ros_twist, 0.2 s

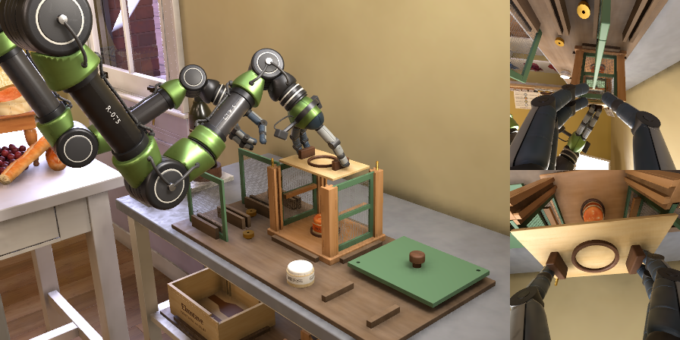R 651 -248 226, 44 2 -90, -4 100 0, 119, tips 0 -67 147, 12 69 147, -12 68 147. L 630 -12 210, 3 -77 -64, 100 5 0, 18, tips 0 18 145, 12 -17 146, -12 -17 147. Base. Camera -236 -1290 688, 52 78 -34, 82 -57 -6

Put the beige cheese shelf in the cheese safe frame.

right_twist: {linear: {x: 0.002, y: -0.001, z: -0.015}, angular: {x: 0.00, y: 0.00, z: 0.00}}
right_gripper: {position: 0.104}
right_thumb: {thumb_x: 0.000, thumb_y: 0.000, thumb_z: 0.000}
right_index: {index_x: 0.000, index_y: 0.000, index_z: 0.000}
right_middle: {middle_x: 0.000, middle_y: 0.000, middle_z: 0.000}
left_twist: {linear: {x: 0.000, y: 0.000, z: 0.000}, angular: {x: 0.00, y: 0.00, z: 0.00}}
left_gripper: {position: 0.018}
left_thumb: {thumb_x: 0.000, thumb_y: 0.000, thumb_z: 0.000}
left_index: {index_x: 0.000, index_y: 0.000, index_z: 0.000}
left_middle: {middle_x: 0.000, middle_y: 0.000, middle_z: 0.000}
cmd_vel: {linear: {x: 0.000, y: 0.000}, angular: {z: 0.00}}
